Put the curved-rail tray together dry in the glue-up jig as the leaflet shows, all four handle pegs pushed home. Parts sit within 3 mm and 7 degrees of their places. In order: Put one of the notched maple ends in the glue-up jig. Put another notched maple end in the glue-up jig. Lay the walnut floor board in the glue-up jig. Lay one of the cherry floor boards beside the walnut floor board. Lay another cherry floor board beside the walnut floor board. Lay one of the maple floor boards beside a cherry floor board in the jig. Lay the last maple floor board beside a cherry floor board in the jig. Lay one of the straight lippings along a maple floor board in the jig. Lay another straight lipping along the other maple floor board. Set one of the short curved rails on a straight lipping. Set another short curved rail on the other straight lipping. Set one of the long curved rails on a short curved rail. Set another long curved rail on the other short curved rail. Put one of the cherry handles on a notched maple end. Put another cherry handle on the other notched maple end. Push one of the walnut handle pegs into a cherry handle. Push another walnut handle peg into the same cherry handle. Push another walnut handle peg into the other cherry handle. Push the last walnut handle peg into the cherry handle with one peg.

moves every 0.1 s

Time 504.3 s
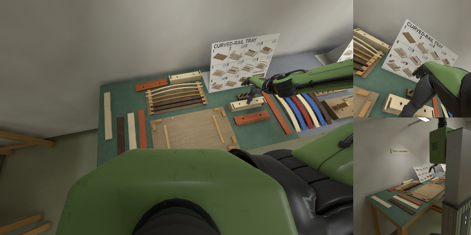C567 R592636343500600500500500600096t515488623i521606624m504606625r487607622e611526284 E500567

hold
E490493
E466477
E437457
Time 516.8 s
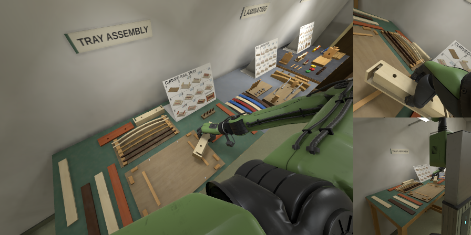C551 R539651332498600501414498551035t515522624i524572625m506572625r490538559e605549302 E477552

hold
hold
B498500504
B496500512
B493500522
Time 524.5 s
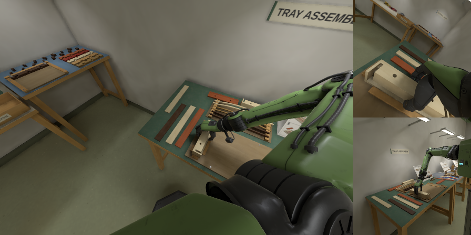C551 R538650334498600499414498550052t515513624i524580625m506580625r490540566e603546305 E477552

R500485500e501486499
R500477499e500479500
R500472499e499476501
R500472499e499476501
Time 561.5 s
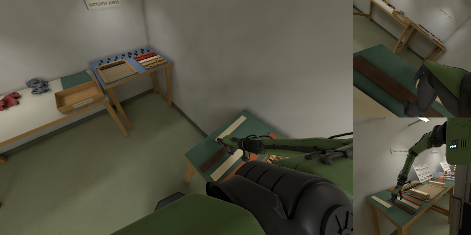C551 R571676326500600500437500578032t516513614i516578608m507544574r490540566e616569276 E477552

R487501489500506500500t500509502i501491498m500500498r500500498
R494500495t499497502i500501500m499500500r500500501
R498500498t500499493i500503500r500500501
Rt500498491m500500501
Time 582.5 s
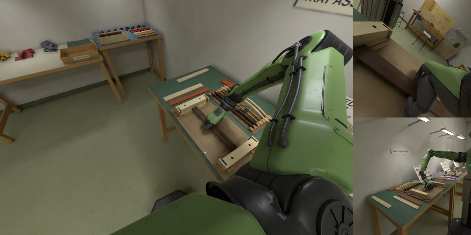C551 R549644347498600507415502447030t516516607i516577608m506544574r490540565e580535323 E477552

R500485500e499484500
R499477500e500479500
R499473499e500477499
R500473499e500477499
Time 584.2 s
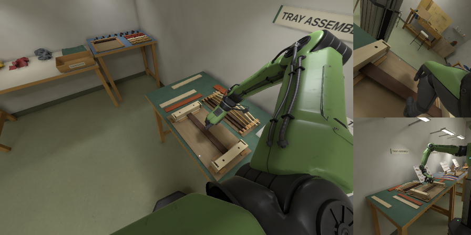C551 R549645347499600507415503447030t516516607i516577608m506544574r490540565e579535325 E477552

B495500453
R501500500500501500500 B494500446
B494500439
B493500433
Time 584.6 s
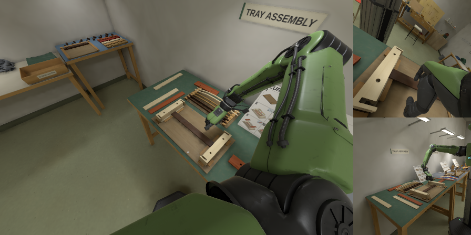C551 R550645347499600507415503448030t516516607i516577608m506544574r490540565e580535323 E477552

R500500499 B493501428
B492501423
B492501421
B491501419
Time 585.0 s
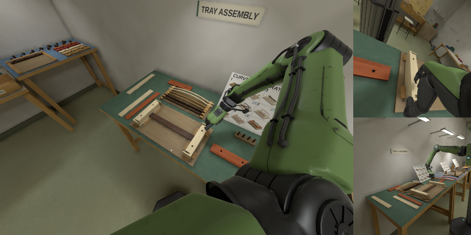C551 R550645347499600507415503448030t516516607i516577608m506544574r490540565e577535326 E477552

B491501419
B491501419
B492501422
B492501425
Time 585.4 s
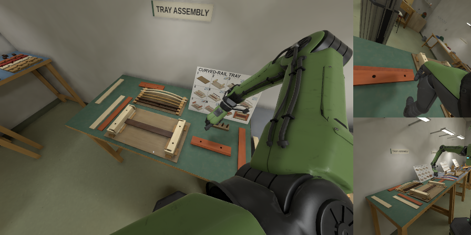C551 R550645347499600507415503448030t516516607i516577608m506544574r490540565e577535326 E477552

B493501429
B493501434
B494501442
B495501450
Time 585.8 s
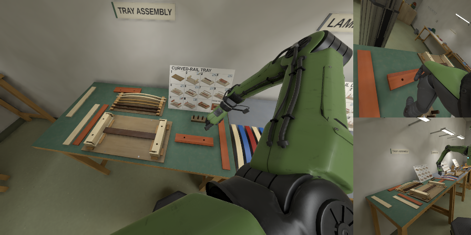C551 R550645347499600507415503448030t516516607i516577608m506544574r490540565e578535325 E477552

B496500457
B496500465
B497500475
R499500500 B499500485
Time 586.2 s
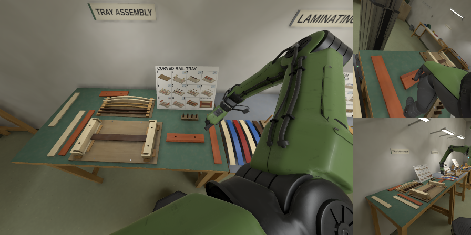C551 R550645347499600507415503448030t516516607i516577608m506544574r490540565e579535324 E477552

R498499500
hold
hold
R500500500
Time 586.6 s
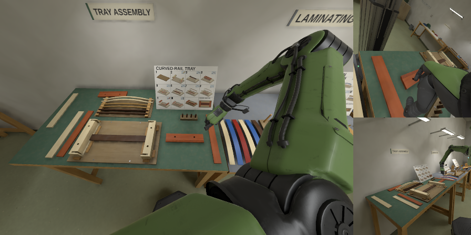C551 R549645347499600507415503448030t516516607i516577608m506544574r490540565e580535323 E477552

hold
hold
hold
R501501499499504500500i500501500
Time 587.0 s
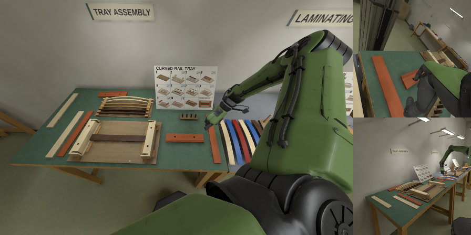C551 R549645347499600507415503448030t516516607i516577608m506544574r490540565e580535323 E477552

R503502498499509500500
R504502498499513500500
R505503498498514500500
R505504498498515501500
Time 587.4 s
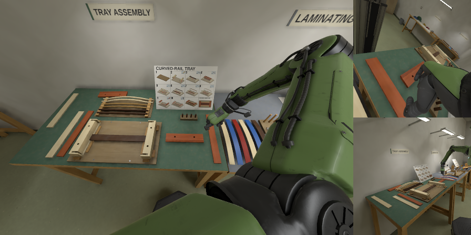C551 R551646346500600505406502465030t516516607i516578608m506544574r490540565e585536321 E477552

R505505498498515501500
R505506498498515500500
R505506498498515500500
R504506498498515501500
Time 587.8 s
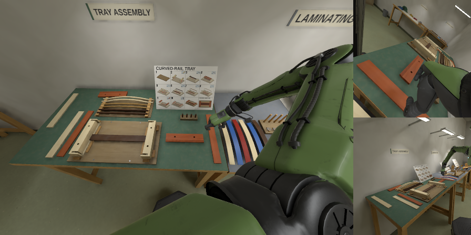C551 R553648345501600502401501485030t516516607i516578608m506544574r490540565e591539316 E477552

R504506498498514501500
R504505498499511500500
R502504499499507500500
hold
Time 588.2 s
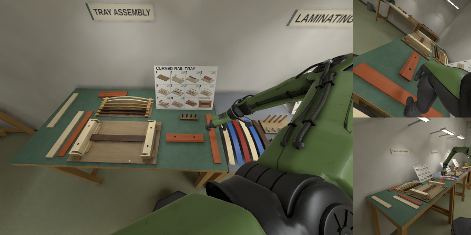C551 R555651345500600500400500502030t516516607i516578608m506544574r490540565e596542312 E477552

hold
R500500500
hold
R500501500
R500505500e500505500
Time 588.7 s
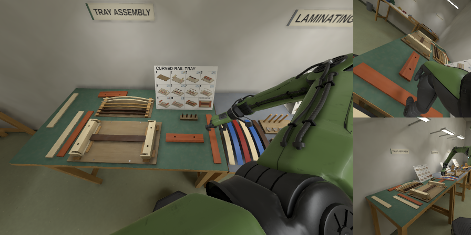C551 R555651345500600500400500502030t516516607i516578608m506544574r490540565e596542312 E477552

R500513500e500513500
R500520500e500519500
R499523501e500522500
R499520501e500520500
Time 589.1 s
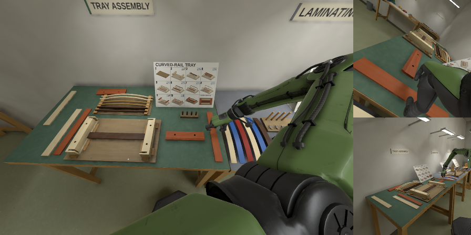C551 R555651344500600500400500502030t516516607i516578608m506544574r490540565e596542312 E477552

R499513500e500513500
hold
hold
hold
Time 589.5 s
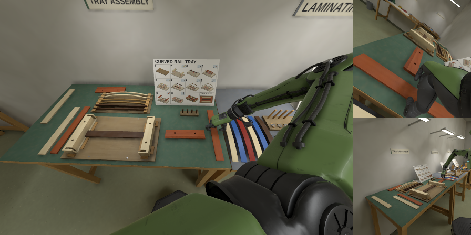C551 R555650345500600500400500502030t516516607i516578608m506544574r490540565e596542312 E477552

hold
hold
R501500500
R501500500501501500500
hold
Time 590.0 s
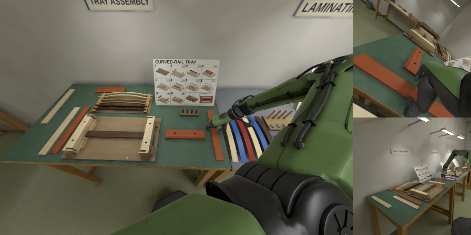C551 R555651345500600500400500502030t516516607i516578608m506544574r490540565e596542312 E477552

R500500500
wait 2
R500503500e500503500
R500508500e500509500
R500514500e500515500
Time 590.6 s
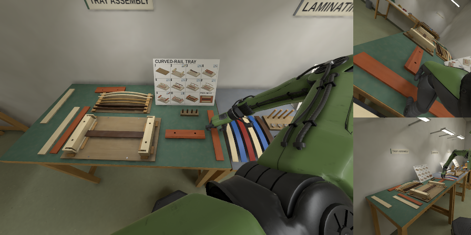C551 R555651345500600501400500502030t516516607i516578608m506544574r490540565e596542312 E477551

R500516501e500516500
R500512501e500512500
hold
hold
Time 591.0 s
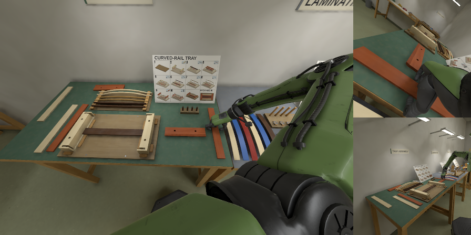C551 R555650346500600501400500503030t516516607i516578607m506544574r490540565e596542313 E477552

hold
hold
Rt499502499i500497500
Rt500504499i501495500
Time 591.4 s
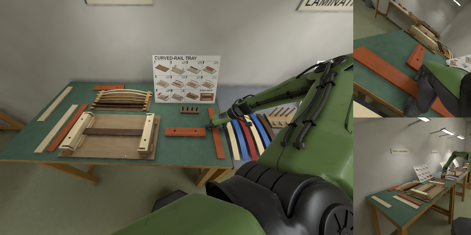C551 R555650346501600501400501503028t516517607i516577607m506544574r490540565e596542313 E477552

Rt500505499
Rt501505500i501496501
R501501498i500496501
Rt500498500i500498501
Rt500500499i500498500
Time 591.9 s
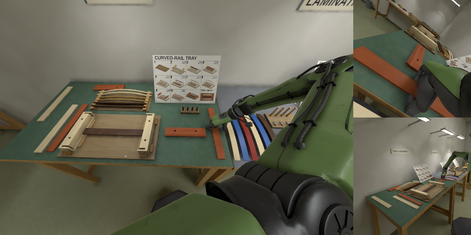C551 R555650345500600500400500502022t516521606i517573607m506544574r490540565e596542312 E477552

Rt500504499i501496499m500500497r500501498
Rt500507499i501494498r500500497
Rm500500497r500500497
Rt501508499i501492499m500500497r500500497
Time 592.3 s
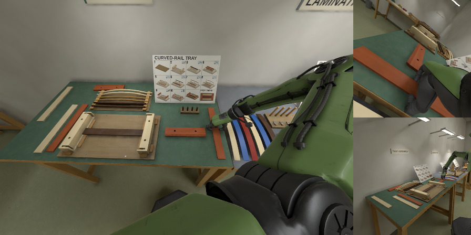C551 R555650345500600500400500502021t516521606i517572606m506544571r490540562e596542312 E477552

Rm500500497r500500497
Rm500500497r500500497
Ri501492498m500500497r500498499
Rr500498499
Rr500498499
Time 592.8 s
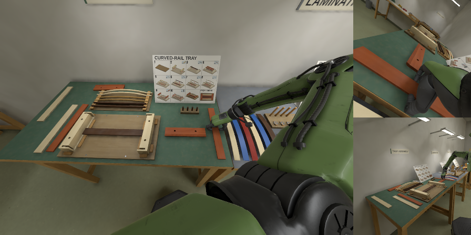C551 R555650345500600500400500502021t516521606i517572607m506544566r490538559e596542312 E477552

hold
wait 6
R501500499
R501494499e500493500
R500486500e500485500
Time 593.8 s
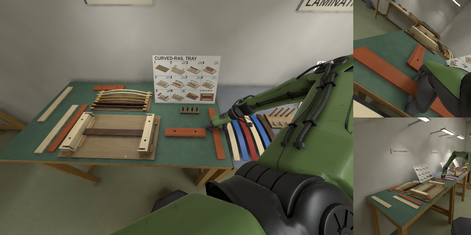C551 R556651345500600500400500502021t516521607i517572607m506544566r490538558e596541312 E477552

R499477500e500480500
R499472499e500477500
R500472499e500477500
R501474499e500477500
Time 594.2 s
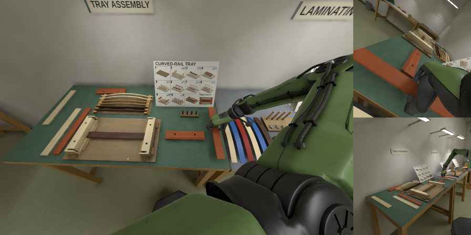C551 R555650345499600500400499502021t517521607i517571607m506544566r490538558e596542312 E477552

R501475499e500478500
R501476498e500478500
R501479498e500479500
R500486498e500484500
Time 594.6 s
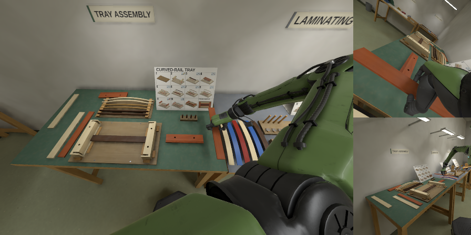C551 R555650345499600500400499502021t517521607i517571607m506544566r490538558e596542312 E477552

hold
hold
hold
hold
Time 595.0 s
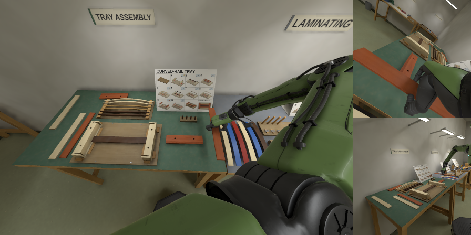C551 R555651345500600500400500502021t517521607i517571607m506544566r490538558e596542312 E477552

hold
B500500501
B499500507
B498500516
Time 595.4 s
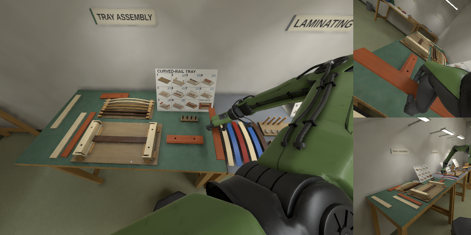C551 R555651345500600501400500502021t517521607i517571607m506544566r490538558e597542311 E477552

B498500526
R499499500 B497500534
B496500543
R499499500 B495500551
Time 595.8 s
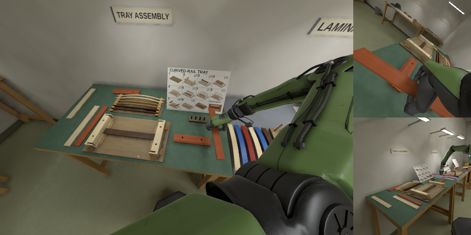C551 R555651345500600500400500502021t517521607i517571607m506544566r490538558e598542310 E477552

B494500558
B494500564
B493500570
B493499574
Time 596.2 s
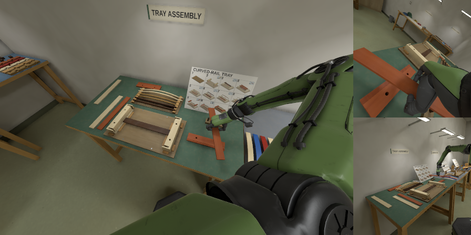C551 R555651345500600500400500502021t517521607i517571607m506544566r490538558e599542310 E477552

R499499500 B492499578
B492499580
B492499582
B492499582
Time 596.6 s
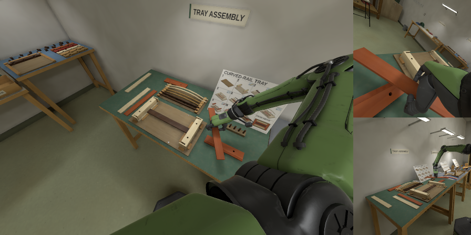C551 R555651345500600500400500502021t517521607i517571607m506544566r490538558e599542309 E477552

B492499582
B493499580
B493499577
B493499572
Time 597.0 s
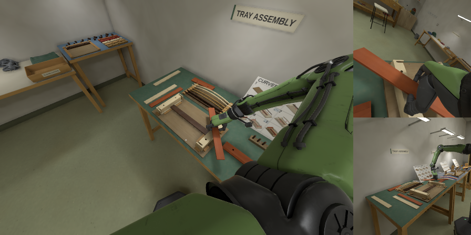C551 R555651345500600500400500502021t517521607i517571607m506544566r490538558e596542312 E477552

R500500499 B493499568
B494499562
B495500555
B496500548
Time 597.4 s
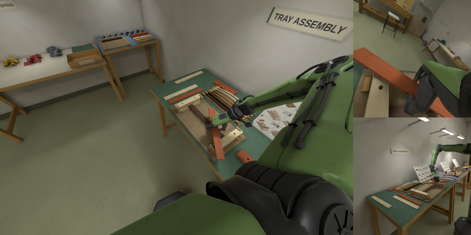C551 R555651345500600500400500502021t517521607i517571607m506544566r490538558e598542311 E477552

B496500540
B497500532
B498500523
R501500500 B499500513
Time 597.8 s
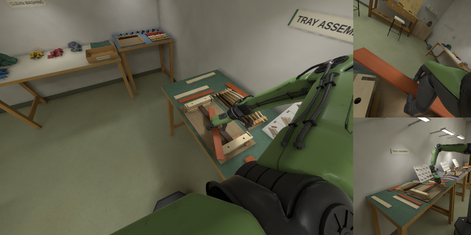C551 R555651345500600500400500502021t517521607i517571607m506544566r490538558e596542312 E477552

R501500500
hold
hold
hold
hold
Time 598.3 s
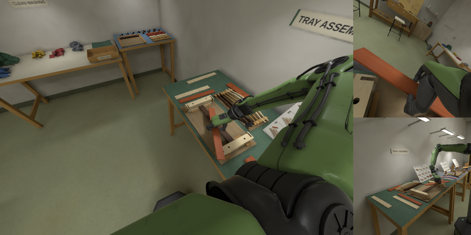C551 R555651345500600500400500502021t517521607i517571607m506544566r490538558e596542312 E477552

R502497507501495498500
R505494515502490495500
R505491521502487493500
R503489524502485493500
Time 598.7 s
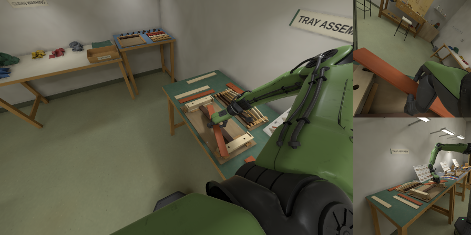C551 R557649349504600503400505493021t517521607i517571607m506544566r490538558e590539317 E477552

R500488526503484492500
R497487526503484492500
R494486526502483493500
R492486524502484494500
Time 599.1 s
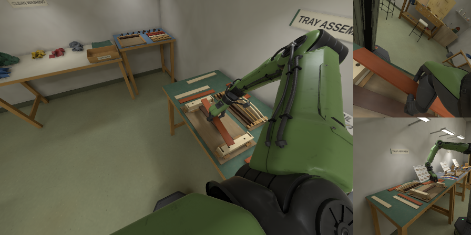C551 R557643362515598509407517467021t517521607i517571607m506544566r490538558e577534325 E477552

R491489518502488495500
R493493511501492497500
hold
R500499501
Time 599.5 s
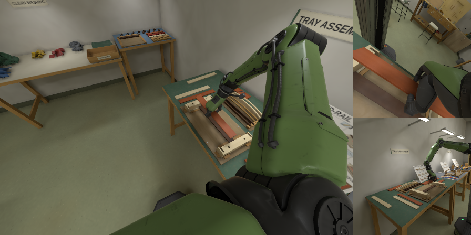C551 R554640367518598513413522455021t517521607i517571607m506544566r490538558e569533329 E477552

hold
hold
R499500501
R500500502501500499500
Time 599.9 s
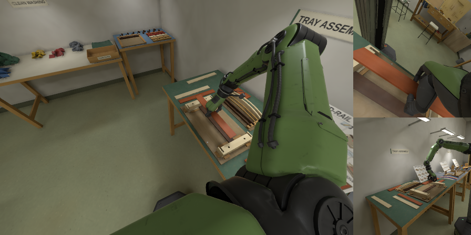C551 R554640367518597513413522455021t517521607i517571607m506544566r490538558e569533329 E477552

hold
R500501501
hold
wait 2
R500501500
